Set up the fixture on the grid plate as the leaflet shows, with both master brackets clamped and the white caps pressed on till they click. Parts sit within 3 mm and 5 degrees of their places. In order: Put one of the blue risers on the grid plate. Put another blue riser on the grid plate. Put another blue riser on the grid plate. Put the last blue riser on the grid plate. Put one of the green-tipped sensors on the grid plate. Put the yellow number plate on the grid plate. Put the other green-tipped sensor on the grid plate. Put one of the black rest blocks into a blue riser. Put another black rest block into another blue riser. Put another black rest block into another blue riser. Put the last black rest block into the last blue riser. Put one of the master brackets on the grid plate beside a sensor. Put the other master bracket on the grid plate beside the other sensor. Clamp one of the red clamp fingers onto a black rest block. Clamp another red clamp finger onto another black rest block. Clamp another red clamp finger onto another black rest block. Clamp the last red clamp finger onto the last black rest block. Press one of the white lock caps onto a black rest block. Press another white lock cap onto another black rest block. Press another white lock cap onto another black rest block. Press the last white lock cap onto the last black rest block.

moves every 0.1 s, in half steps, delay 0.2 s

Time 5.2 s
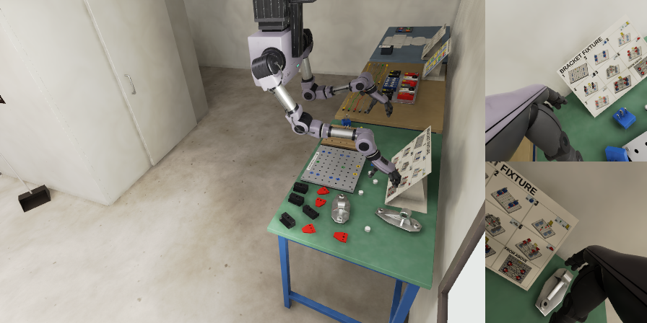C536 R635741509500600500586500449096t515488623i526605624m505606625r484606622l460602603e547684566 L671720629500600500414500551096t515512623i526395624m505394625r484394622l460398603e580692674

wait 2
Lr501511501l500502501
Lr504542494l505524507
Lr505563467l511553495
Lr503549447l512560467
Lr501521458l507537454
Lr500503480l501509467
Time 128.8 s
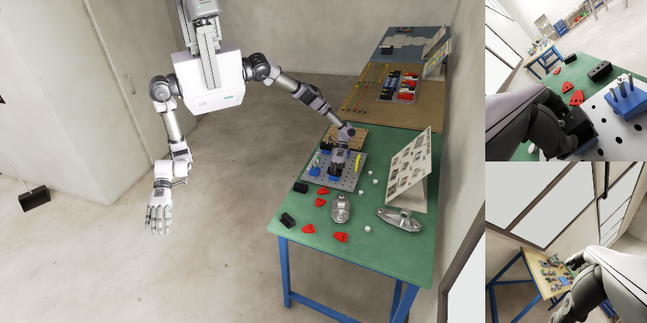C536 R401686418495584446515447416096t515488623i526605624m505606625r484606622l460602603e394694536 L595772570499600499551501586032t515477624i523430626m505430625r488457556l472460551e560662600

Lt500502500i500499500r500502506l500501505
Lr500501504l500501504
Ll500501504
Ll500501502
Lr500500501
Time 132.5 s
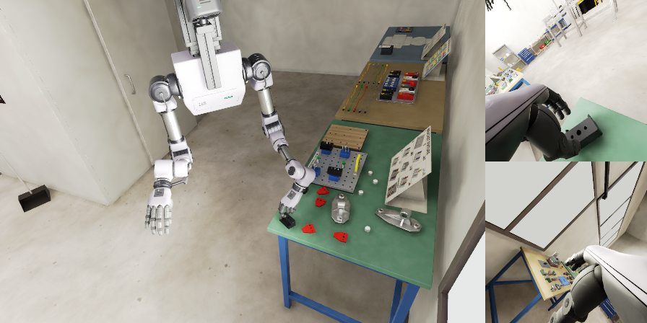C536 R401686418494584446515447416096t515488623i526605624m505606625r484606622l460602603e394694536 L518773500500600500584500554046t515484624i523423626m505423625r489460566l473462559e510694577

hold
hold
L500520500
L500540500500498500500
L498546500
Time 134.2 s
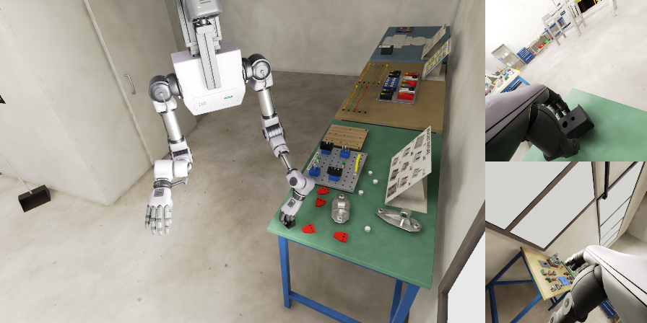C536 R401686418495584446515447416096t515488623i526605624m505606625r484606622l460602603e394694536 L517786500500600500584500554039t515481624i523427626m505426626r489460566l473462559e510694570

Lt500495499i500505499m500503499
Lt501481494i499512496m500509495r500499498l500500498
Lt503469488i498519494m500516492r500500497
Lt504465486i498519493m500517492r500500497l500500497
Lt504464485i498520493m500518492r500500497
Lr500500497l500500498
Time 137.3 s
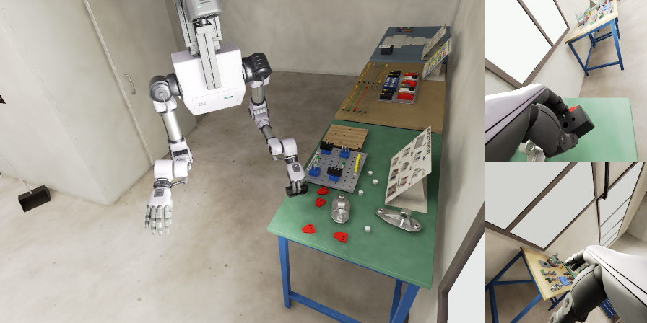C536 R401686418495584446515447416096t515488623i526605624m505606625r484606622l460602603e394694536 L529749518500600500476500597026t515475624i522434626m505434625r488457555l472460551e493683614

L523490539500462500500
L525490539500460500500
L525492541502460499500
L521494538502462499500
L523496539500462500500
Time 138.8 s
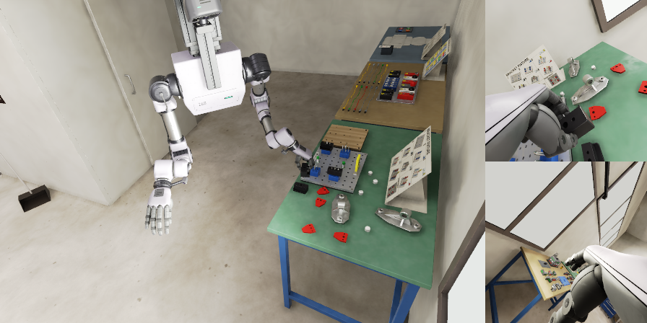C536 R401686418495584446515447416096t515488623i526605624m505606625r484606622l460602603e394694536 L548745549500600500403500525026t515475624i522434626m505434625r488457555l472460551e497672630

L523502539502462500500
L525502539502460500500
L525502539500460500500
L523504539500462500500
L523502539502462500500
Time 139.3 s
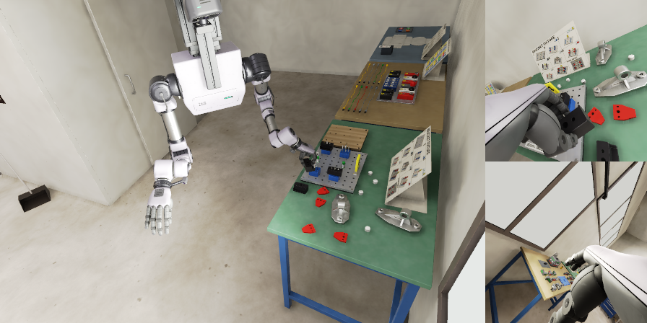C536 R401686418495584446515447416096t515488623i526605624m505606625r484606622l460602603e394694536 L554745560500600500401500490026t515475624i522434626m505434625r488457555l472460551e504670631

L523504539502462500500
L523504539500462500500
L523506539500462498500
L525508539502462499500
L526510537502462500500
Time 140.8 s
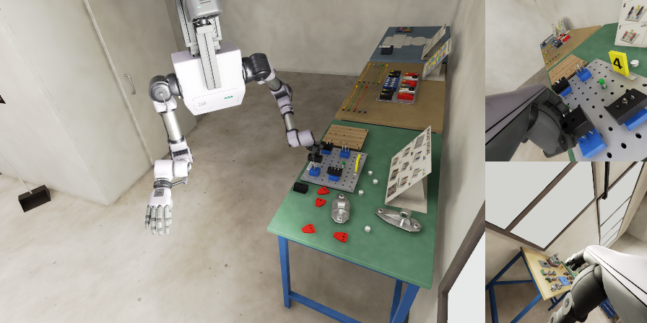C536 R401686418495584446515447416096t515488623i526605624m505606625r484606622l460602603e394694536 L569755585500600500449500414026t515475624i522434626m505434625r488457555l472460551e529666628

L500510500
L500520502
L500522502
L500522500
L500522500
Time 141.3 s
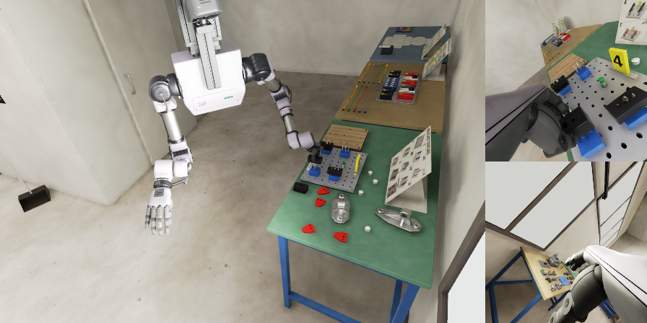C536 R401686418495584446515447416096t515488623i526605624m505606625r484606622l460602603e394694536 L569757585500600500449500414026t515475624i522434626m505434625r488457555l472460551e528667627

L500520500
L500512500
hold
hold
L500516500
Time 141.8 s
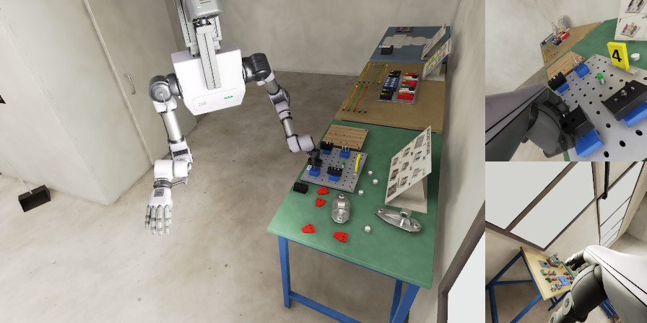C536 R401686418495584446515447416096t515488623i526605624m505606625r484606622l460602603e394694536 L570762585500600500449500414026t515475624i522434626m505434625r488457555l472460551e525671625

L500536500
L498544500
L500538500
L500522500
hold
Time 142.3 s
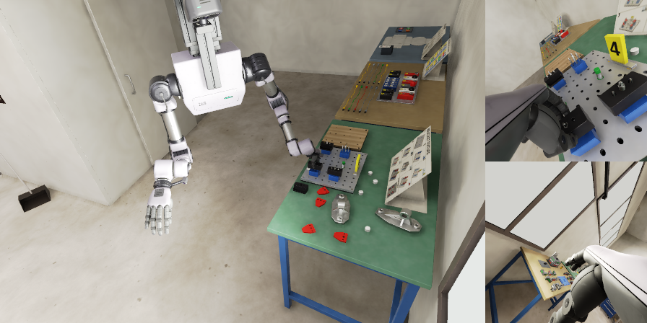C536 R401686418495584446515447416096t515488623i526605624m505606625r484606622l460602603e394694536 L570769585500600500449500414026t515475624i522434626m505434625r488457555l472460551e522675622

L500500500
hold
Lt503475492i499514496m500512496
Lt501491498i500505499m500504499
Lt500501500i500499500m500499500
hold
Li500499500
Lt500500499m500499500
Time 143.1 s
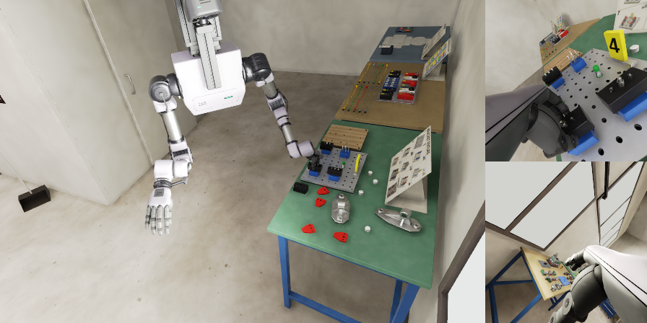C536 R401686418495584446515447416096t515488623i526605624m505606625r484606622l460602603e394694536 L570771585500600500449500414029t515477624i522432626m505432626r488457555l472460551e521676620

Lt500502500i500497500m500497500
Lt500506500i501493500m500493500r500501503l500501502
Lt500508500i501491499m500491499r500503506l500501504
Lt500505500i501494499m500495499r500503506l500501504
Li500498500m500498500r500502506l500501505
Lr500500505l500501504
Lt500499500l500501503
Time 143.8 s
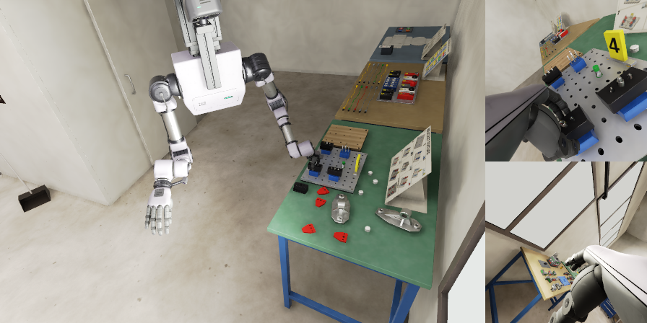C536 R401686418495584446515447416096t515488623i526605624m505606625r484606622l460602603e394694536 L570771585500600500449500414046t515484624i523423625m505423625r489459561l473461554e521676620

Lr500500502l500501502
hold
hold
L500482500
L500460500
L500440500
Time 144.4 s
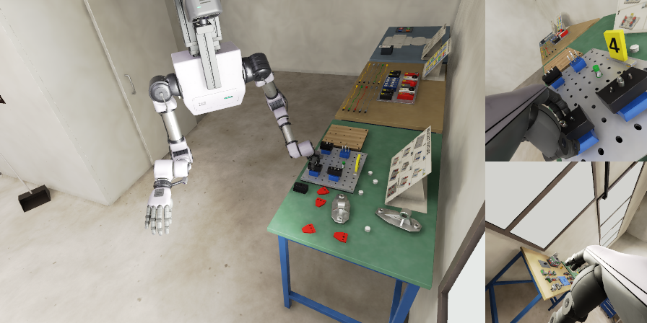C536 R401686418495584446515447416096t515488623i526605624m505606625r484606622l460602603e394694536 L570771585500600500449500414045t515483624i523423626m505423625r489460566l473462559e521676620

L495432495
L475434475
L454446452
L436466435
L431486427
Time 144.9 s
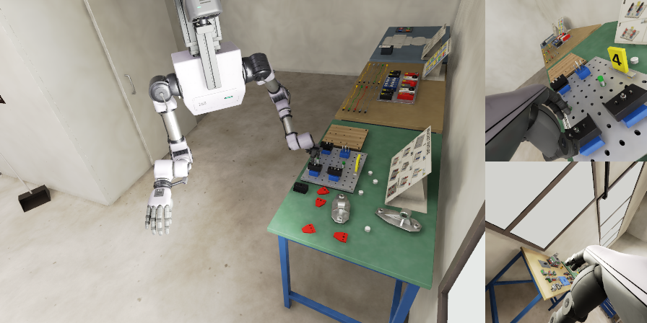C536 R402686418495584446515447416096t515488623i526605624m505606625r484606622l460602603e394694536 L568756583501600500449500414045t515483624i523423626m505423625r489460566l473462559e525669627

L431512429
L434534432500502500500
L446558445
L461574459
L475576475
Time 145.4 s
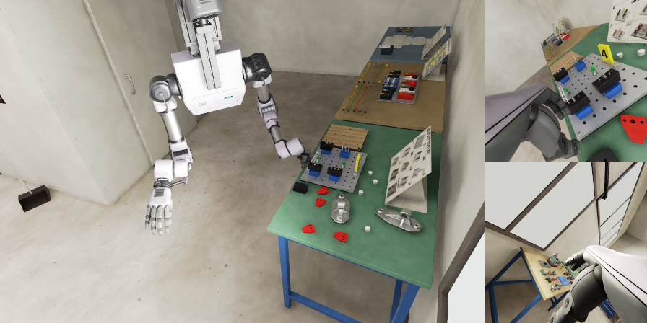C536 R401686418494584446515447417096t515488623i526605624m505606625r484606622l460602603e394694536 L550755565500600500448500414045t515483624i523423626m505423625r489460566l473462559e504683614

L487566486
L495554495
L498542500500500502500
L500524500
hold
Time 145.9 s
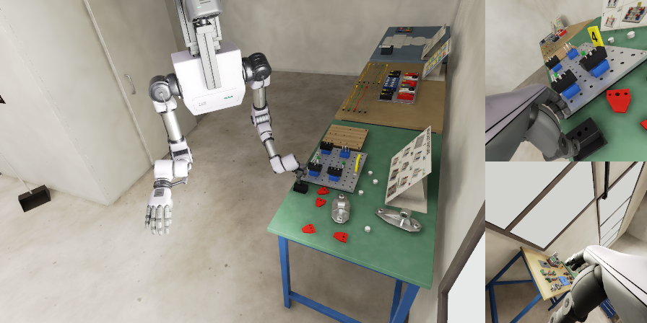C536 R401686418494584446515447416096t515488623i526605624m505606625r484606622l460602603e394694536 L544773559501600500448501415045t515483624i523423626m505423625r489460566l473462559e496689601

hold
hold
L500520500
L500540500498498500500
L499546498
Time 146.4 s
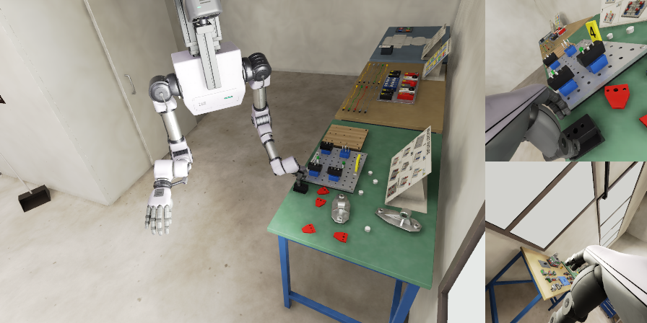C536 R401686418495584446515447416096t515488623i526605624m505606625r484606622l460602603e394694536 L544776559500600500448500415045t515483624i523423626m505423625r489460566l473462559e496689600

L500538500
L500522500
hold
hold
L500500500
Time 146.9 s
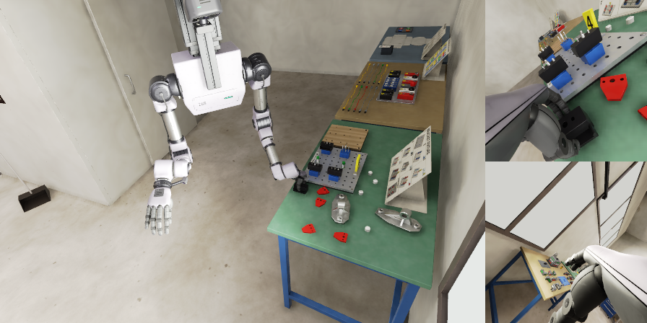C536 R401686418495584446515447416096t515488623i526605624m505606625r484606622l460602603e394694536 L544786559500600499449500414045t515483624i523423626m505423625r489460566l473462559e497691595

Lt500499500i500503500m500502500
Lt500495500i499506500m500505500
Lt500492500i499509500m500508500
Lt500489500i499510500m500510500
Lt500490500i499506500m500505500
Lt500501500i500502499m500501500
Lt501488497i499508498m500506498r500500499l500500499
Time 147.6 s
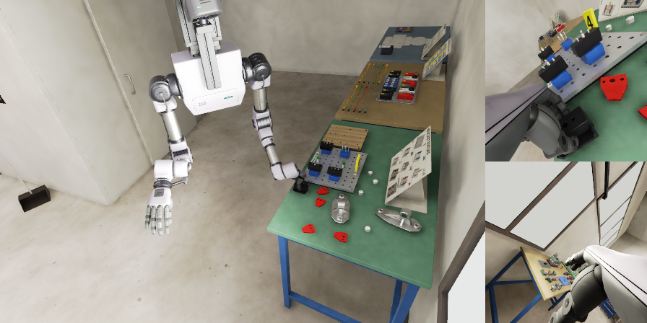C536 R401686418495584446515447416096t515488623i526605624m505606625r484606622l460602603e394694536 L544786559500600499449499414030t515476624i522432626m505431626r489460566l473462559e497691595

Lt503475491i499515495m500513494r500500497l500500497
Lt504464486i498519494m500517493
Lt504466486m500516493r500500497l500500497
Lt504465486i498520493m500517493r500500497l500500498
Ll500500498
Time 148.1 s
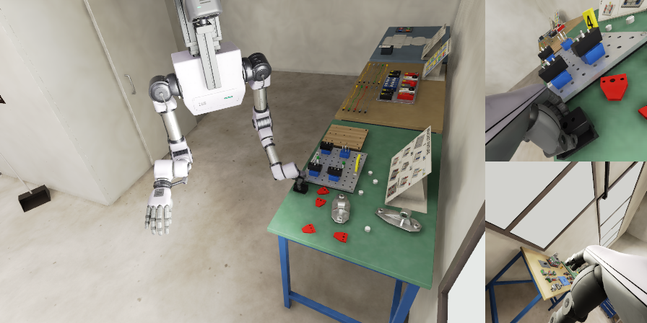C536 R401686418495584446515447416096t515488623i526605624m505606625r484606622l460602603e394694536 L544786559500600499449499414026t515474624i522433625m505433625r489460563l473462557e497691595

Lr500500497l500500498
L500496500
L500476500r500499497l500499498
L501454502
L509432506
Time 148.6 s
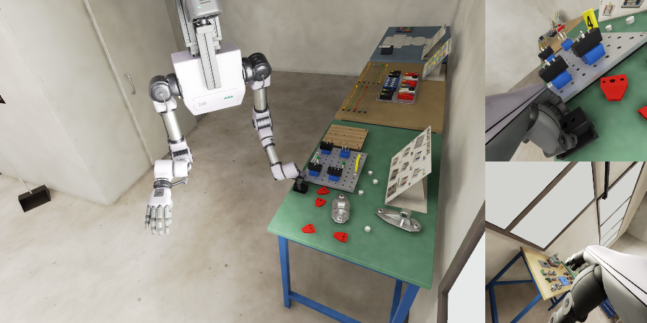C536 R401686418495584446515447416096t515488623i526605624m505606625r484606622l460602603e394694536 L544785559500600499449499414026t515474624i522433625m505433625r489460559l473462554e497691595

L517418513r500499498l500499499
L534412523
L547414534
L561424546r500499500l500499499
L573436555
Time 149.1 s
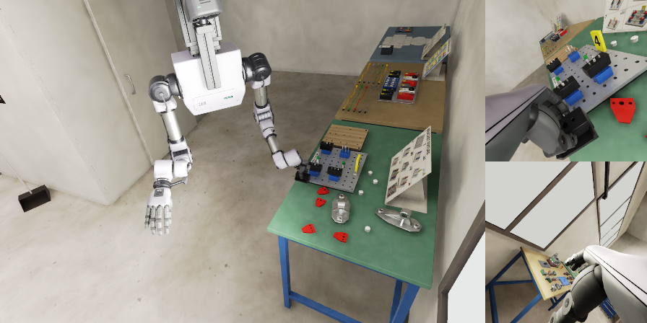C536 R401686418495584446515447416096t515488623i526605624m505606625r484606622l460602603e393694536 L549765563500600499449499414026t514474624i522433625m505433625r488458556l472461552e500687606

L580454561
L584466562
L588474567
L590482568
L588490567
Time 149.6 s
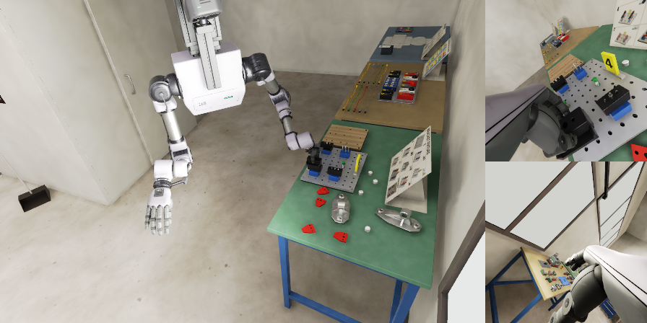C536 R401686418495584446515447416096t515488623i526605624m505606625r484606622l460602603e393694536 L569752578500600499449499414026t514474624i522433625m505433625r488457556l472460551e526671624

L588494567
L590496570
L588498567
L588500567
L588500567
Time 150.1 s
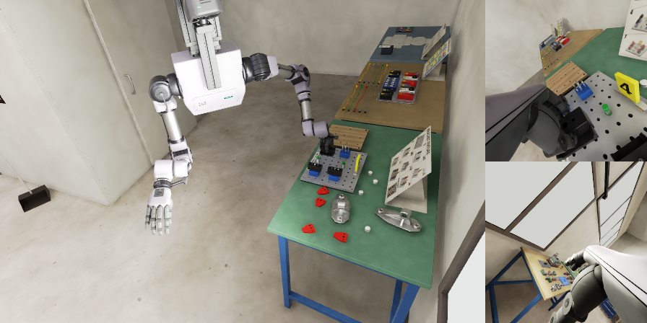C536 R401686418495584446515447416096t515488623i526605624m505606625r484606622l460602603e394694536 L593750596500600499449499414026t514474624i522433625m505433625r488457556l472460551e554645627

L587502567
L587506567
L576508558
L562510548
L547516536502500499500
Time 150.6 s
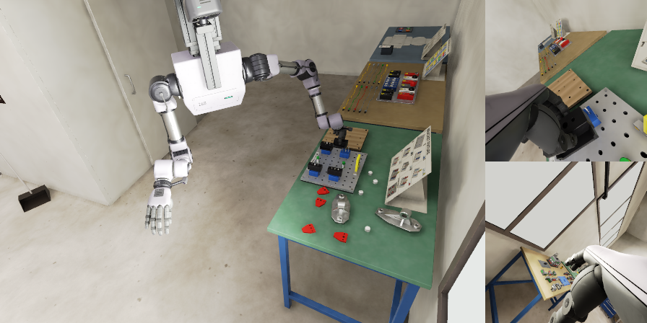C536 R401686418495584446515447416096t515488623i526605624m505606625r484606622l460602603e394694536 L617751614499600499449499414026t514474624i522433625m505433625r488457556l472460551e562637623

L533520527
L515514514
hold
hold
hold
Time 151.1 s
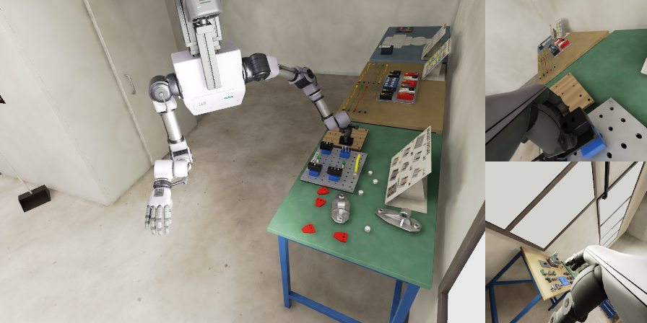C536 R401686418495584446515447416096t515488623i526605624m505606625r484606622l460602603e394694536 L626754621500600500449500414026t514474624i522433625m505433625r488457556l472460551e559647620

hold
L500510500500498498500t506465486
L500520500501496496500
L498526500
L500522500
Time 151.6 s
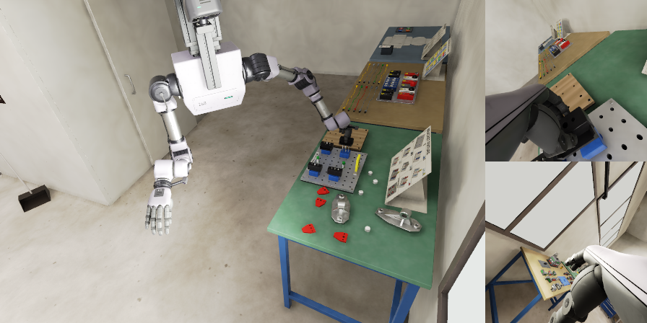C536 R401686418495584446515447416096t515488623i526605624m505606625r484606622l460602603e394694536 L626756622501600500450501414026t515474624i522433625m505433625r488457556l472460551e558648620

L502522500
L500520500
L500512498
L500504500
hold
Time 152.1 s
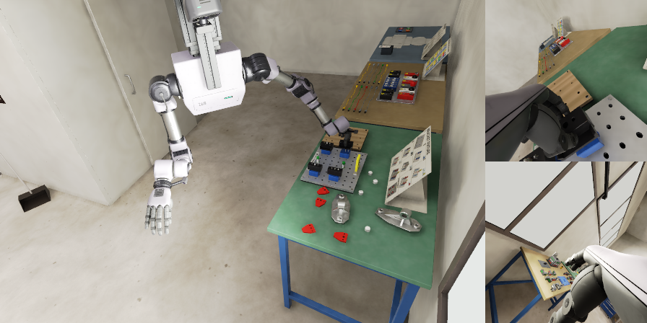C536 R401686418494584446515447416096t515488623i526605624m505606625r484606622l460602603e394694536 L626762622501600500451501413026t516474624i522433625m505433625r488457556l472460551e554658616

hold
L502518500
L502536500
L498544500
L500538500t503465485
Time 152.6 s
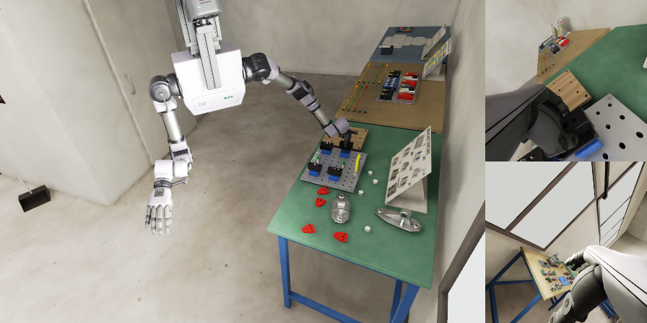C536 R401686418495584446515447416096t515488623i526605624m505606625r484606622l460602603e394694536 L626765622501600500450501413026t516474624i522434625m505434625r488457556l472460551e553660615

L500524500
L500508500
hold
hold
L498502500t503473491i499515496m500513496
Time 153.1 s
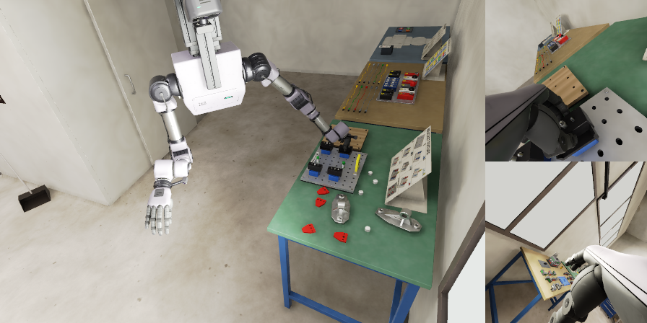C536 R401686418495584446515447416096t515488623i526605624m505606625r484606622l460602603e394694536 L626771621502600500450501413026t515474624i522433625m505433625r488457556l472460551e550669605

Lt501491498i500505499m500504499
Lt500501500i500499500m500500499
Lm500500499
Lm500499500
Lt500500499i500499500
Lt500502500i500497500m500497500
Lt500506500i501494500m500493500r500501503l500501502
Lt500508501i501492500m500491500r500502506l501502505
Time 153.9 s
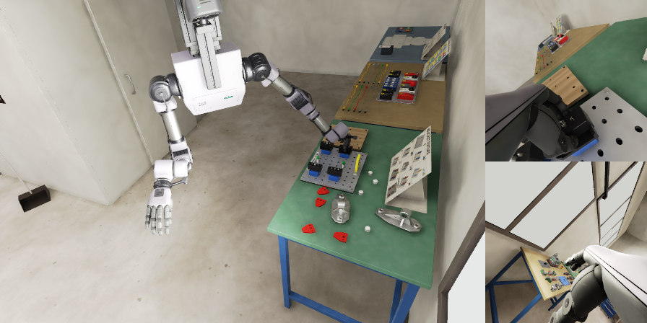C536 R401686418495584446515447416096t515488623i526605624m505606625r484606622l460602603e394694536 L626771621502600500450501413031t515477624i522431626m505431625r488457556l472460551e550670605

Lt500506500m500494500r500502506l501502506
Lt500502500i500498500m500499500r500501505l500501505
Lm500501500r500501504l500500504
Lr500500503
hold
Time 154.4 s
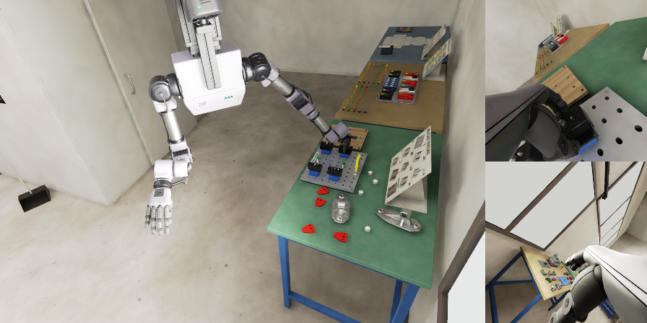C536 R401686418495584446515447416096t515488623i526605624m505606625r484606622l460602603e394694536 L626771621502600500450501413046t515484624i523423626m505423625r489460563l473462557e550670605

Lr500500501
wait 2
L502480500t500501500i500498499m500498500
L502458500
L502436499500506500500i500499500
L497428487500512502500
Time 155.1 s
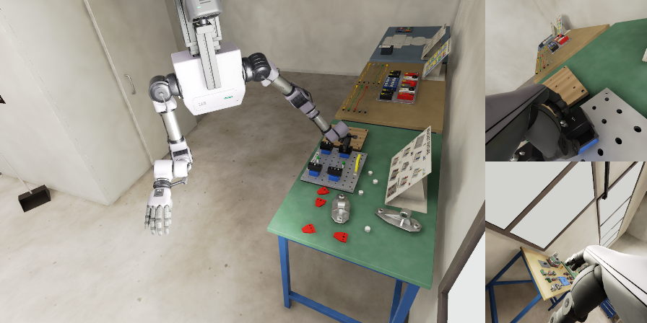C536 R401686418495584446515447416096t515488623i526605624m505606625r484606622l460602603e394694536 L626769621502600500451501413046t515484624i523423625m505422625r489460566l473462559e550668607

L485430459500520502500
L476444432500528502500
L466460411500532502500
L466472405500532502500
L465482399500534502500
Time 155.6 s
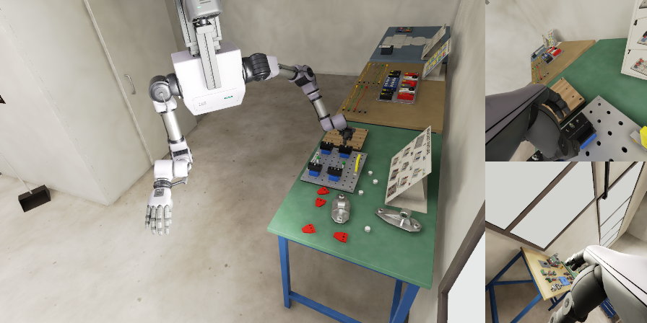C536 R401686418495584446515447416096t515488623i526605624m505606625r484606622l460602603e394694536 L623752611502600501437502423048t515484624i523422626m505421625r489460566l473462559e559645622

L467486399500534502500
L467490401500532502500
L465494399498532501500
L465498399498532501500
L466498403500532500500
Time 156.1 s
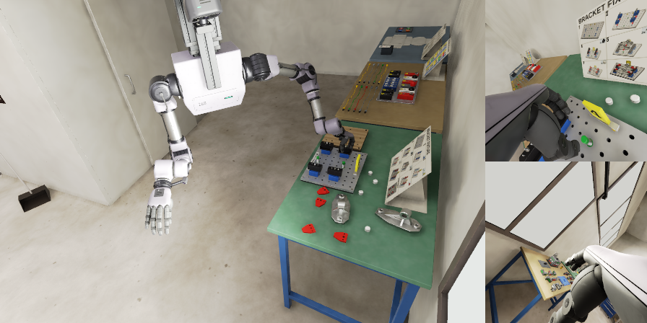C536 R401686418495584446515447416096t515488623i526605624m505606625r484606622l460602603e394694536 L614748585501600500417501445048t515484624i523422626m505421625r489460566l473462559e561642622

L465498399500534500500
L467502401500532500500
L467504401498532501500
L465506399498532501500
L467508401500532500500
